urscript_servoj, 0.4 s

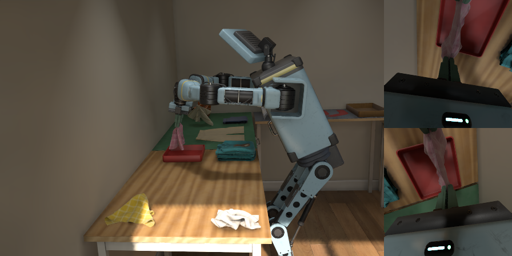R joints 117 32 -89 87 84 -81 -34, 602 -156 995, 23 8 -97, 97 -3 23, 3. L joints 119 2 -92 65 87 -81 -29, 601 -39 994, 21 -7 -98, -98 2 -21, 2. Torso joints 431. Base. Camera 256 1954 1430, 13 -97 -22, -99 -12 -6
servoj([2.0462, 0.5656, -1.5619, 1.5189, 1.4743, -1.4151, -0.5912]) # right
rq_move(249) # right
servoj([2.0749, 0.0364, -1.6108, 1.1261, 1.5109, -1.4145, -0.5016]) # left
rq_move(251) # left
set_torso([0.431])
set_base([0.000, 0.000, 0.0000])

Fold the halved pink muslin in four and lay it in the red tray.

servoj([1.9901, 0.6843, -1.5842, 1.6232, 1.2345, -1.2278, -0.5639]) # right
rq_move(254) # right
servoj([2.0514, -0.0492, -1.6838, 1.1008, 1.2964, -1.2548, -0.3913]) # left
set_base([0.000, 0.000, 0.0001])
